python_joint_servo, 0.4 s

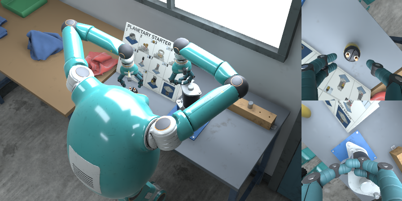R joints 103 47 -69 111 100 -93 120, 393 -49 222, 0 1 -100, 83 -55 0, 0, tips 0 -9 130, 12 -3 126, -12 11 132. L joints 84 78 -73 140 -92 81 -148, 308 210 121, 1 0 -100, -65 76 0, 62, tips 0 40 146, 12 -39 147, -12 -39 147. Torso joints 467. Base. Camera -500 -706 1465, 45 44 -78, 63 -77 -8
right.servo_j([1.797, 0.826, -1.198, 1.931, 1.750, -1.623, 2.092])
right.gripper.move(0.000)
right.move_thumb(0.000, -0.009, 0.130)
right.move_index(0.012, -0.003, 0.126)
right.move_middle(-0.012, 0.011, 0.132)
left.servo_j([1.468, 1.358, -1.280, 2.451, -1.614, 1.412, -2.575])
left.gripper.move(0.062)
left.move_thumb(0.000, 0.040, 0.146)
left.move_index(0.012, -0.039, 0.147)
left.move_middle(-0.012, -0.039, 0.147)
torso.move(0.467)
base.move(0.000, 0.000, 0.000)

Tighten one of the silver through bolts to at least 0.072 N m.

right.servo_j([1.798, 0.830, -1.203, 1.933, 1.750, -1.619, 2.190])
right.move_thumb(0.000, 0.010, 0.114)
right.move_index(0.012, -0.010, 0.121)
right.move_middle(-0.012, -0.012, 0.117)
left.servo_j([1.469, 1.358, -1.280, 2.451, -1.614, 1.413, -2.574])
left.gripper.move(0.063)
left.move_middle(-0.012, -0.040, 0.147)
